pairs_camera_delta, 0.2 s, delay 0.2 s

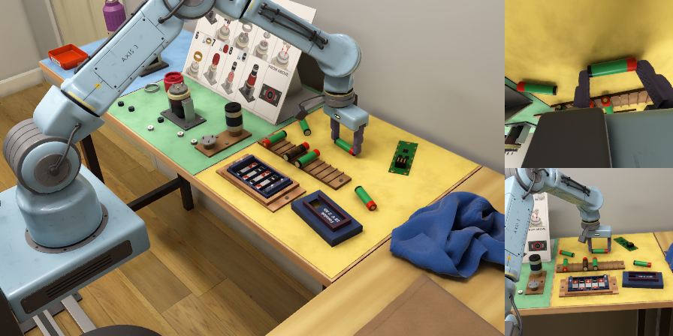R 190 -74 1218, 7 80 60, 55 47 -69, 61. Camera 1549, -6 -80 -60

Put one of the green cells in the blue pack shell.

position x=+0 y=-5 z=-4 rotation rx=-0.1 ry=+0.0 rz=-0.1 grip=-10
